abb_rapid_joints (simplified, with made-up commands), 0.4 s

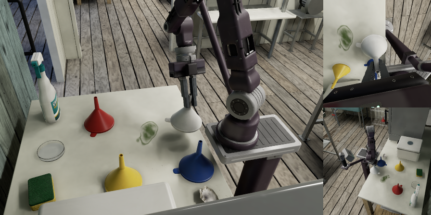R joints 52 18 -8 127 15 59 -166, 210 -155 151, -4 42 -91, -99 -11 -1, 17. Camera 487 527 692, -20 -77 -61, -97 23 3
MoveAbsJ [51.7,18.4,-7.7,126.9,14.7,58.8,-166.4], v10, fine, tool0;
g_MoveTo 16.8;

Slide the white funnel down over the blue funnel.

MoveAbsJ [41.2,3.2,-0.2,123.9,7.6,75.2,-165.2], v300, fine, tool0;
g_MoveTo 12.9;
